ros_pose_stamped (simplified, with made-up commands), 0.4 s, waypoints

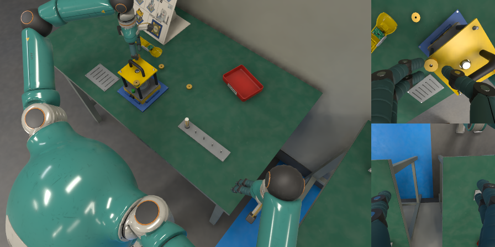R 322 -427 203, 1 1 -100, 0 100 1, 126, tips 0 -75 146, 12 74 147, -12 74 147. L 511 253 171, 0 0 -100, -71 -70 0, 26, tips 0 22 146, 12 -21 147, -12 -21 147. Base. Camera 97 -376 968, 33 31 -89, 65 -76 -2
right_pose: {position: {x: 0.3221, y: -0.4268, z: 0.2034}, orientation: {x: 0.001, y: 1.000, z: 0.004, w: 0.004}}
right_gripper: {position: 0.1261}
right_thumb: {thumb_x: 0.0000, thumb_y: -0.0749, thumb_z: 0.1456}
right_index: {index_x: 0.0115, index_y: 0.0737, index_z: 0.1467}
right_middle: {middle_x: -0.0115, middle_y: 0.0737, middle_z: 0.1467}
left_pose: {position: {x: 0.5108, y: 0.2529, z: 0.1713}, orientation: {x: -0.922, y: 0.387, z: -0.001, w: 0.002}}
left_gripper: {position: 0.0256}
left_thumb: {thumb_x: 0.0000, thumb_y: 0.0218, thumb_z: 0.1456}
left_index: {index_x: 0.0115, index_y: -0.0210, index_z: 0.1468}
left_middle: {middle_x: -0.0115, middle_y: -0.0207, middle_z: 0.1467}
base: {forward: 0.0000, left: 0.0000, turn_left: 0.000}

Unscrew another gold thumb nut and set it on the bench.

right_pose: {position: {x: 0.3220, y: -0.4268, z: 0.2034}, orientation: {x: 0.001, y: 1.000, z: 0.004, w: 0.004}}
right_index: {index_x: 0.0115, index_y: 0.0736, index_z: 0.1468}
left_pose: {position: {x: 0.5111, y: 0.2548, z: 0.1643}, orientation: {x: -0.922, y: 0.386, z: -0.001, w: 0.002}}
left_gripper: {position: 0.0257}
left_thumb: {thumb_x: 0.0000, thumb_y: 0.0211, thumb_z: 0.1456}
left_index: {index_x: 0.0115, index_y: -0.0212, index_z: 0.1467}
left_middle: {middle_x: -0.0115, middle_y: -0.0201, middle_z: 0.1468}
